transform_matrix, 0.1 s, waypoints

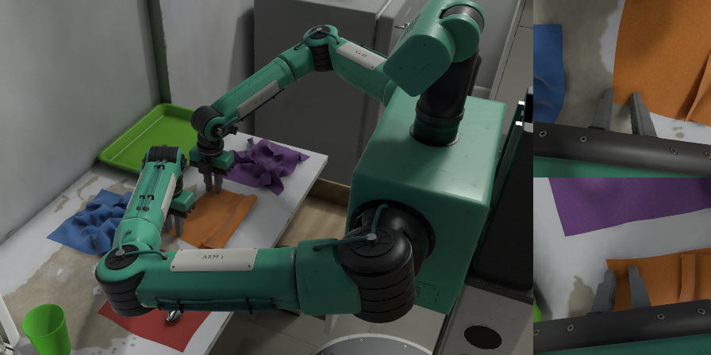R 593 -176 763, 0 0 -100, -100 1 0, 18. L 606 7 763, 0 0 -100, -100 0 0, 22. Base. Camera 14 796 1692, 31 -72 -62, -91 -40 1
right matrix: -0.008 -1.000 -0.003 0.593 -1.000 0.008 -0.003 -0.176 0.003 0.003 -1.000 0.763; gripper: 0.018
left matrix: -0.003 -1.000 0.000 0.606 -1.000 0.003 0.002 0.007 -0.002 0.000 -1.000 0.763; gripper: 0.022
base: 0.000 0.000 0.000

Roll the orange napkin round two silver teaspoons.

right matrix: -0.009 -1.000 -0.019 0.591 -1.000 0.009 -0.003 -0.177 0.003 0.019 -1.000 0.761; gripper: 0.014
left matrix: -0.003 -1.000 -0.009 0.604 -1.000 0.003 0.002 0.007 -0.002 0.009 -1.000 0.761; gripper: 0.018
base: 0.001 0.000 0.000
